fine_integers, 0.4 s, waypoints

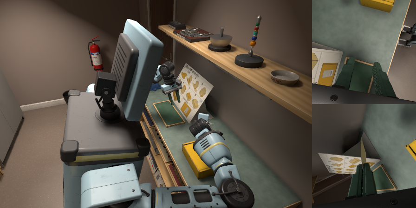R 516 123 197, 53 68 -50, -31 -40 -87, 0. L 437 330 219, 17 -25 -95, -98 -6 -16, 34. Base. Camera 55 -566 848, 23 80 -55, 95 -30 -3
51557,12311,19659,-20060,6868,-3938,22,43736,33039,21875,21990,-21081,4610,3378,0,0,0

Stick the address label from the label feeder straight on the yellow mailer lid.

45671,3811,12569,-17683,8953,-6378,9,45621,18941,18440,21546,-21130,902,3378,6,2,-1
